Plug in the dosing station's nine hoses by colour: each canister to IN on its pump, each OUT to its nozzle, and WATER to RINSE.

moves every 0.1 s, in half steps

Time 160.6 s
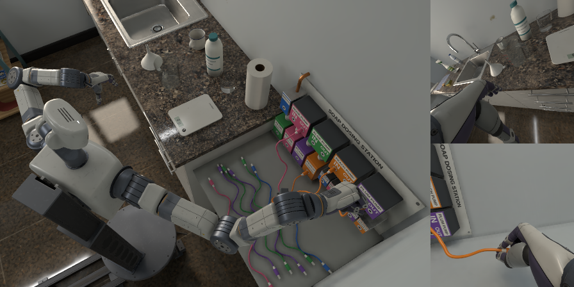C560 R590714317576558471559458569000t514540625i519549625m507545563r490543556l478541551e500764313 L368777473500600500454500411096t515512623i521394624m504394625r487393622l472396602e282757477

R492484485503506494500
R484466470504510490500
R477454460505512486500
R475452459505512486500
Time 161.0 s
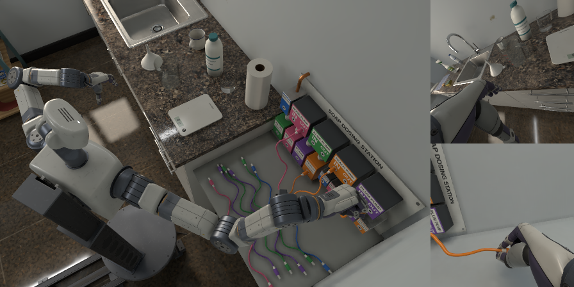C560 R587708312578554468560453565000t514540625i519549625m507545563r490543556l478541551e500764313 L368777473500600500454500411096t515512623i521394624m504394625r487393622l472396602e282757477

R479456460505512486500
R482460466504512487500
R489476479502508491500
hold
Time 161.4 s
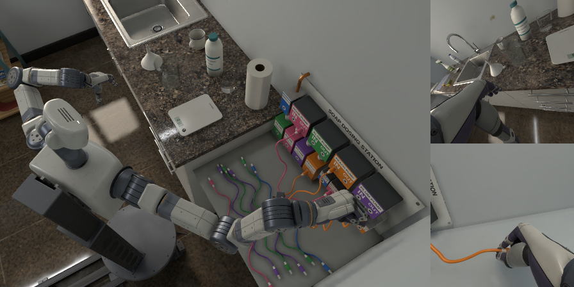C560 R583700306580548463560446559000t514540625i519549625m507545563r490543556l478541551e500763313 L368777473500600500454500411096t515512623i521394624m504394625r487393622l472396602e282757477

Rt502509497i500491496
Rt501506498i499494498m500499501r500500501l501500501
R500500500m500499503r500499502l501499502
Rr500499503
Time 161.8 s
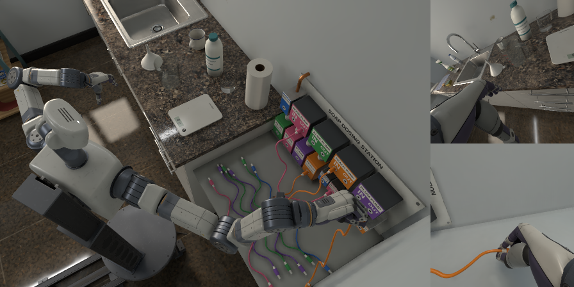C560 R583700305580548463560446559000t513540625i517550625m507544564r490542557l478541552e500763313 L368777473500600500454500411096t515512623i521394624m504394625r487393622l472396602e282757477

Rt502507498i501492497m500500503l500499502
hold
hold
hold
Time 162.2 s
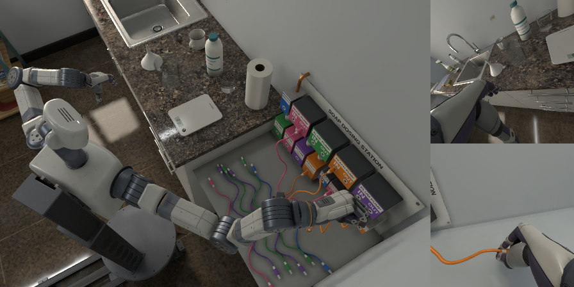C560 R583700305580548463560446559000t513539625i517550625m507544567r490542559l478540554e500763313 L368777473500600500454500411096t515512623i521394624m504394625r487393622l472396602e282757477

hold
Rt502508498
Ri501492497
Rm500500499
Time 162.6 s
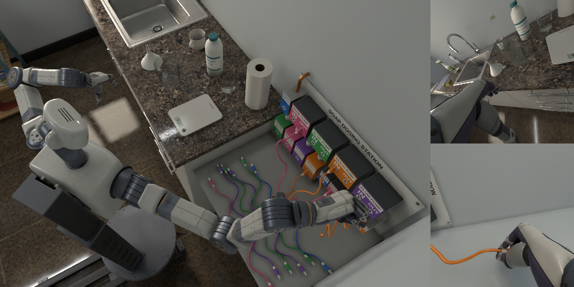C560 R583700305580548463560446559000t513539625i517550625m507544567r490542559l478540554e500763313 L368777473500600500454500411096t515512623i521394624m504394625r487393622l472396602e282757477

hold
Rr500500499
Rt502507498i501493498
Rm500500501r500500501
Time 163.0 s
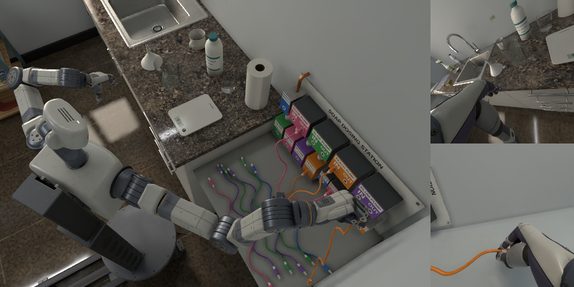C560 R583700305580548463560446559000t513539625i517550625m507544566r490542559l478540554e500763313 L368777473500600500454500411096t515512623i521394624m504394625r487393622l472396602e282757477

Rt502508497i501492497r500500501
Rt502507498i501494498
Rt502508498i501494498
hold
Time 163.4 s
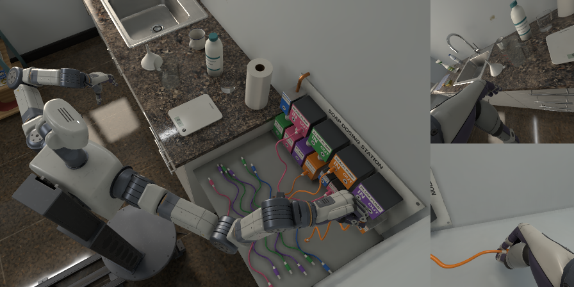C560 R583700305580548463560446559000t513538625i517549625m507544567r490542560l478540554e500763313 L368777473500600500454500411096t515512623i521394624m504394625r487393622l472396602e282757477

Rl501500501
hold
hold
hold
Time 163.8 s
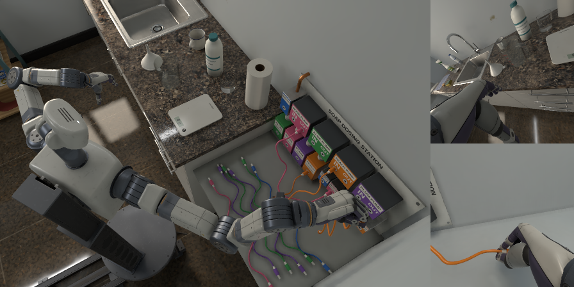C560 R583700305580548463560446559000t513539625i517549625m507544567r490542560l479540555e500763313 L368777473500600500454500411096t515512623i521394624m504394625r487393622l472396602e282757477

hold
hold
hold
hold
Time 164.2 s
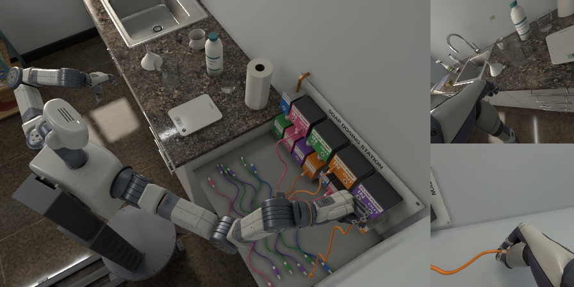C560 R583700305580548463560446559000t513539625i517549625m507544567r490542560l479540555e500763313 L368777473500600500454500411096t515512623i521394624m504394625r487393622l472396602e282757477

hold
hold
hold
hold
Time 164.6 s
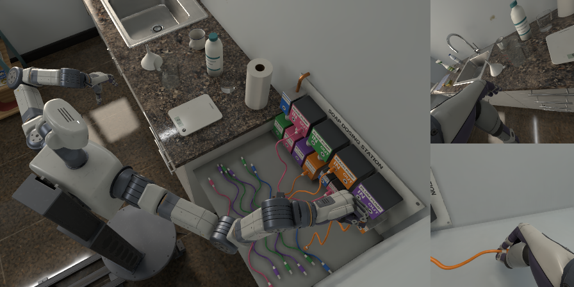C560 R583700305580548463560446559000t513539625i517549625m507544567r490542560l479540555e500763313 L368777473500600500454500411096t515512623i521394624m504394625r487393622l472396602e282757477

hold
hold
hold
hold
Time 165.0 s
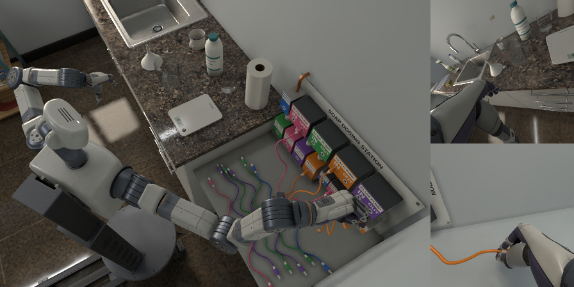C560 R583700305580548463560446559000t513539625i517549625m507544567r490542560l479540555e500763313 L368777473500600500454500411096t515512623i521394624m504394625r487393622l472396602e282757477

hold
hold
hold
hold
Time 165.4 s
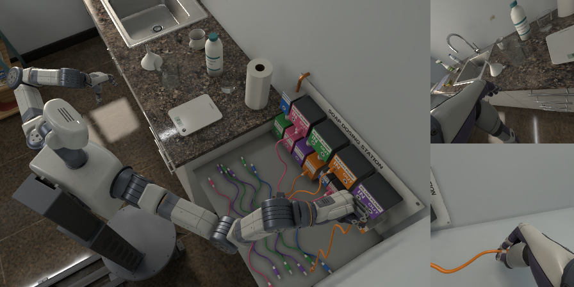C560 R583700305580548463560446559000t513539625i517549625m507544567r490542560l479540555e500763313 L368777473500600500454500411096t515512623i521394624m504394625r487393622l472396602e282757477

hold
hold
hold
hold
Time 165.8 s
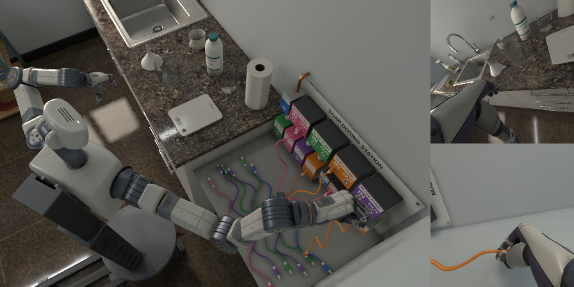C560 R583700305580548463560446559000t513539625i517549625m507544567r490542560l479540555e500763313 L368777473500600500454500411096t515512623i521394624m504394625r487393622l472396602e282757477

hold
hold
hold
hold
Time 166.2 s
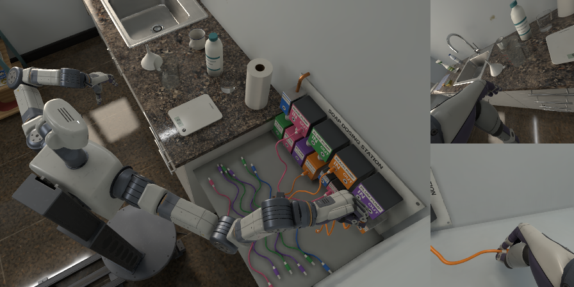C560 R583700305580548463560446559000t513539625i517549625m507544567r490542560l479540555e500763313 L368777473500600500454500411096t515512623i521394624m504394625r487393622l472396602e282757477

hold
hold
hold
hold
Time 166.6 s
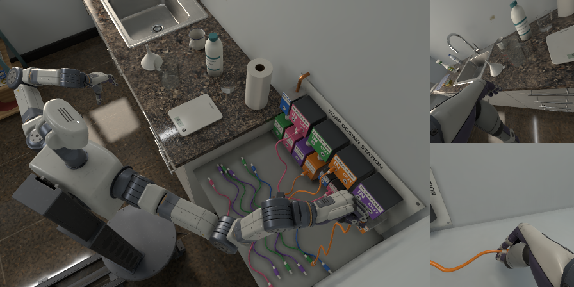C560 R583700305580548463560446559000t513539625i517549625m507544567r490542560l479540555e500763313 L368777473500600500454500411096t515512623i521394624m504394625r487393622l472396602e282757477

hold
hold
hold
hold
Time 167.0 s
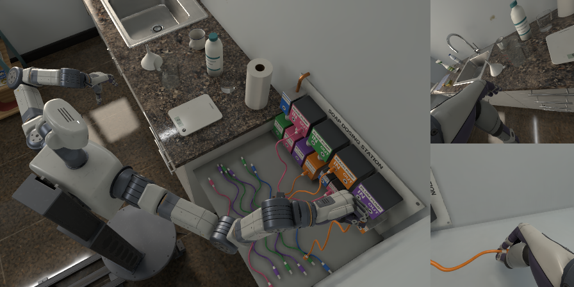C560 R583700305580548463560446559000t513539625i517549625m507544567r490542560l479540555e500763313 L368777473500600500454500411096t515512623i521394624m504394625r487393622l472396602e282757477

hold
hold
hold
hold
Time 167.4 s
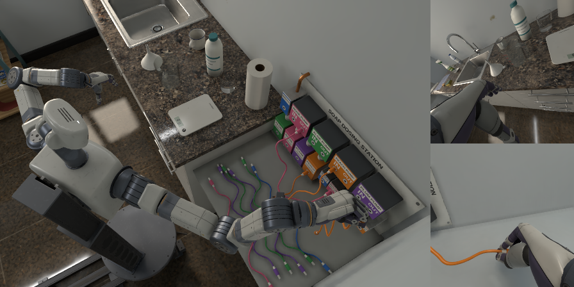C560 R583700305580548463560446559000t513539625i517549625m507544567r490542560l479540555e500763313 L368777473500600500454500411096t515512623i521394624m504394625r487393622l472396602e282757477

hold
hold
hold
hold
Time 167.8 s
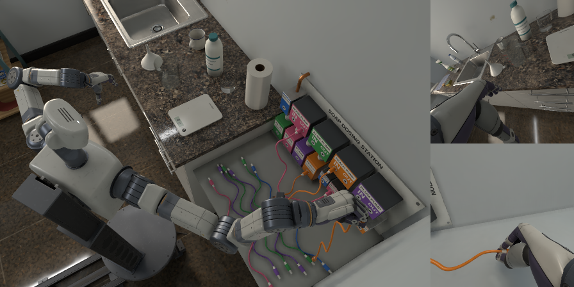C560 R583700305580548463560446559000t513539625i517549625m507544567r490542560l479540555e500763313 L368777473500600500454500411096t515512623i521394624m504394625r487393622l472396602e282757477

hold
hold
hold
hold
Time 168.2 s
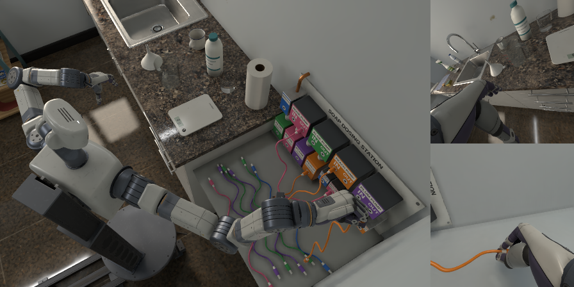C560 R583700305580548463560446559000t513539625i517549625m507544567r490542560l479540555e500763313 L368777473500600500454500411096t515512623i521394624m504394625r487393622l472396602e282757477

hold
hold
hold
hold
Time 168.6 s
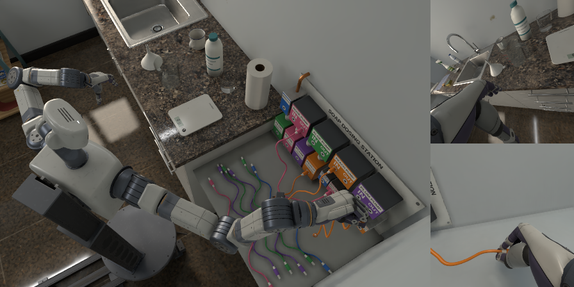C560 R583700305580548463560446559000t513539625i517549625m507544567r490542560l479540555e500763313 L368777473500600500454500411096t515512623i521394624m504394625r487393622l472396602e282757477

hold
hold
hold
hold
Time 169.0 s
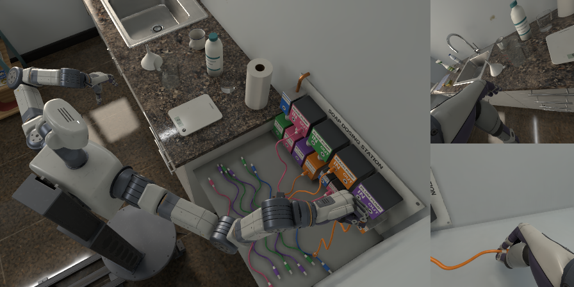C560 R583700305580548463560446559000t513539625i517549625m507544567r490542560l479540555e500763313 L368777473500600500454500411096t515512623i521394624m504394625r487393622l472396602e282757477

hold
hold
hold
hold
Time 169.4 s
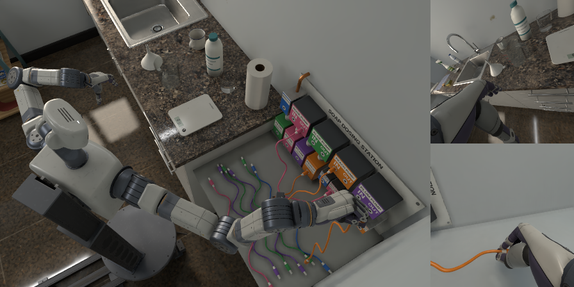C560 R583700305580548463560446559000t513539625i517549625m507544567r490542560l479540555e500763313 L368777473500600500454500411096t515512623i521394624m504394625r487393622l472396602e282757477

hold
hold
hold
hold
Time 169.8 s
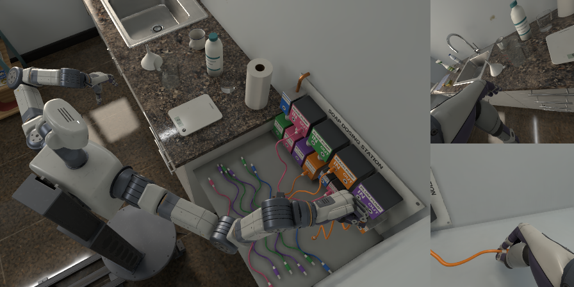C560 R583700305580548463560446559000t513539625i517549625m507544567r490542560l479540555e500763313 L368777473500600500454500411096t515512623i521394624m504394625r487393622l472396602e282757477

hold
hold
hold
hold
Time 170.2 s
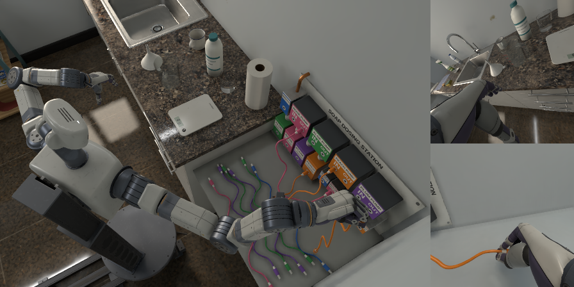C560 R583700305580548463560446559000t513539625i517549625m507544567r490542560l479540555e500763313 L368777473500600500454500411096t515512623i521394624m504394625r487393622l472396602e282757477

hold
hold
hold
hold
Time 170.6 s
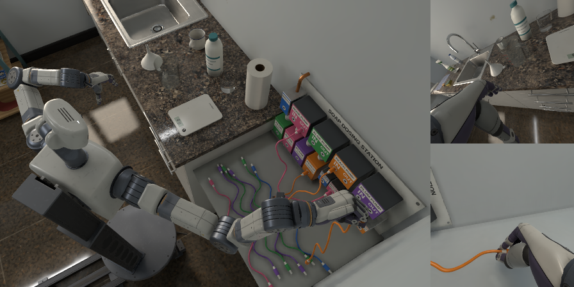C560 R583700305580548463560446559000t513539625i517549625m507544567r490542560l479540555e500763313 L368777473500600500454500411096t515512623i521394624m504394625r487393622l472396602e282757477

R521518513501500501500
R541538526502498504500
R557554538503496505500
R558558544503496505500
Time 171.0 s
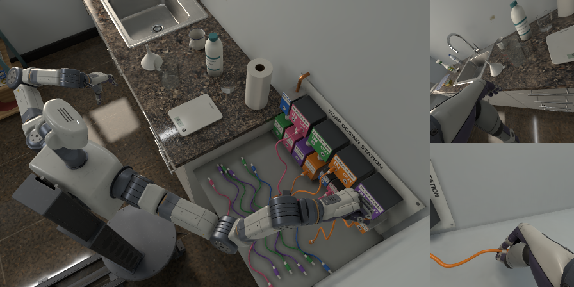C560 R590706310579550465560446559000t513539625i517549625m507544567r490542560l479540555e500765313 L368777473500600500454500411096t515512623i521394624m504394625r487393622l472396602e282757477

R534556552505498510500
R502550558506498514500
R468540563508498518500e497520497
R448536564508498521500t502509498i501493498
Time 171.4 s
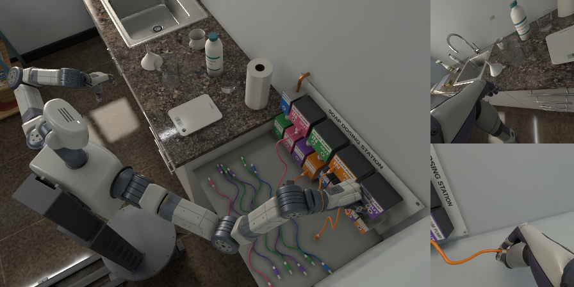C560 R593716319576557468563449558000t513539625i517549625m507544567r490542560l479540555e500769314 L368777473500600500454500411096t515512623i521394624m504394625r487393622l472396602e282757477

R440534564510500522500t502510497i501492497l500500499
R439534566510500522500t502511497m500500499r500500499
R439534566510500522500t503511496i502490496m500500498r500500498l500501498
R441534566508500524500t502512496i502489496m500500497r500501497
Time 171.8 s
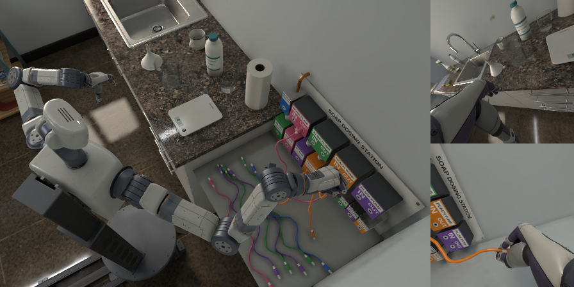C560 R581724333567569472570455555000t513540625i517550625m507544567r490542559l479540554e500772314 L368777473500600500454500411096t515512623i521394624m504394625r487393622l472396602e282757477

R446532567508498524500t502513496i502488495l500501498
R452530572508498524500m500501498
R466526580507496519500t503513496r499501499l500501499
R482526586505494518500
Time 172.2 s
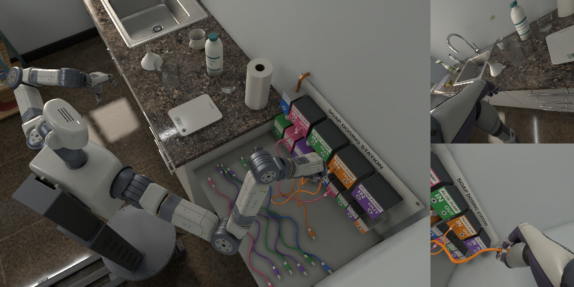C560 R570732350554581477577464553000t513540625i517549625m507545563r490543557l478541552e500770314 L368777473500600500454500411096t515512623i521394624m504394625r487393622l472396602e282757477

R483534584507494517500m500500499
R476546578509496516500r500500499
R468554568512496516500t503511496i502490496
R465560563512498516500t503510497
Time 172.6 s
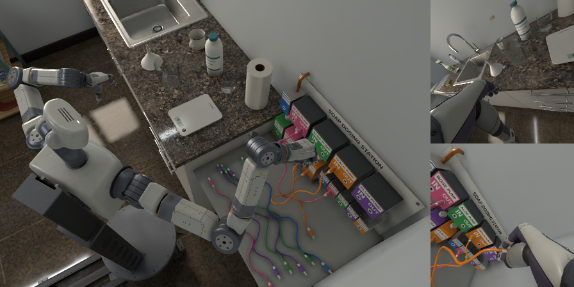C560 R565740367545588484579469554000t513540625i517549625m507545563r490543556l478542551e500768314 L368777473500600500454500411096t515512623i521394624m504394625r487393622l472396602e282757477

R462562557512500516500m500500501
R459564555514502518500i501491497r500499501l501499500
R456566552514502518500t502510497
R456566549514502518500e496524496
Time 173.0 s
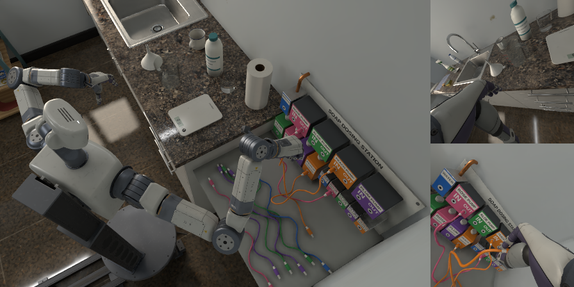C560 R557754378535593492582474550000t513540625i517550625m507545563r490542557l478541551e500773315 L368777473500600500454500411096t515512623i521394624m504394625r487393622l472396602e282757477

R456566549517502517500m500499501l500500501
R456568549517504517500
R455568548517504517500
R456570546515504519500
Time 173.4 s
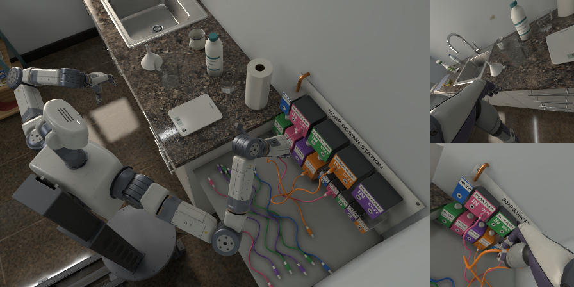C560 R547768389524597502586478546000t513540625i517550625m507544564r490542557l478541552e499778314 L368777473500600500454500411096t515512623i521394624m504394625r487393622l472396602e282757477

R454570545517504517500
R454572545517506517500
R456572546517506517500
R457572545517506517500
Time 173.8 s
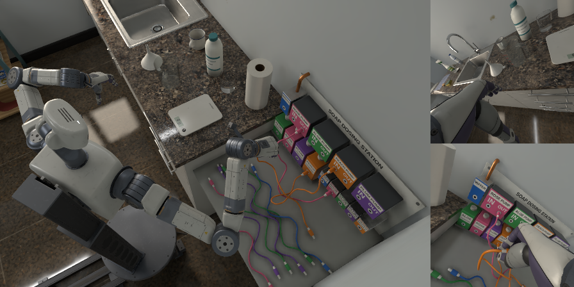C560 R538782399512598512590484540000t513540625i517550625m507544564r490542557l478541552e498785315 L368777473500600500454500411096t515512623i521394624m504394625r487393622l472396602e282757477

R459572546519506517500e487538499
R460574545519506517500
R463576545521506519500
R464578546521508519500
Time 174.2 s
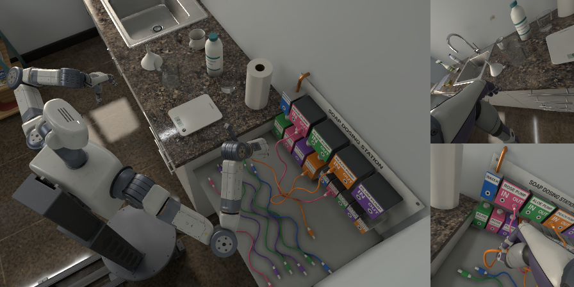C560 R529798409501597525593490534000t513540625i517550625m507544564r490542557l478541552e495794315 L368777473500600500454500411096t515512623i521394624m504394625r487393622l472396602e282757477

R469578547521508519500
R476580545524510518500
R487582545527510518500
R504584541526512516500
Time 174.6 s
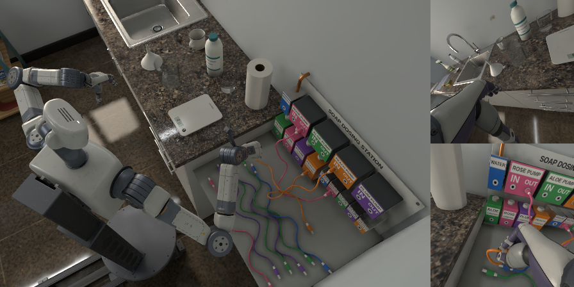C560 R524812418492592539596496528000t513540625i517550625m507544564r490542557l478541552e489807318 L368777473500600500454500411096t515512623i521394624m504394625r487393622l472396602e282757477

R530578532526514513500
R552572523523514510500i502490496e467548510
R559568515517510505500t502511497i502489496
R553564510510508501500t502513496i502488495m500501499r500501499l500500499
